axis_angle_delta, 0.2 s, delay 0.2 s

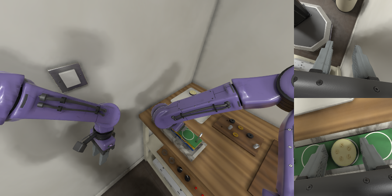R 461 -187 953, 34 -53 -78, -84 -54 0, 64. L 315 180 962, -29 29 -91, 71 71 0, 39. Base. Head -3 43. Camera 133 -4 1447, 73 -4 -68, -5 -100 0

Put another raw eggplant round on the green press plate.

right position: 0.4 -0.4 1.5; rotation: 0.14 0.10 0.99 0.2
left position: 0.0 0.0 0.0
base: 0.0 0.0 0.0
